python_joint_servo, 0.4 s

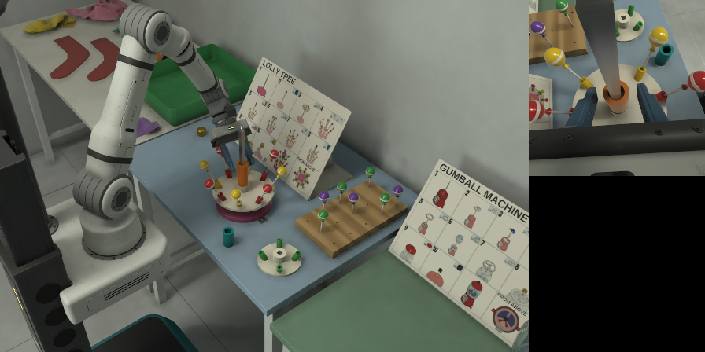R joints -18 27 120 -44 65 -33, 465 -14 149, -10 -70 -71, -99 13 1, 52. Torso joints 469. Base. Camera -301 -1086 1191, 48 60 -64, 78 -62 0
arm.servo_j([-0.321, 0.475, 2.091, -0.773, 1.131, -0.580])
arm.gripper.move(0.052)
torso.move(0.469)
base.move(0.000, 0.000, 0.000)

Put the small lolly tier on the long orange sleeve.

arm.servo_j([-0.343, 0.456, 1.934, -0.663, 1.260, -0.649])
arm.gripper.move(0.056)
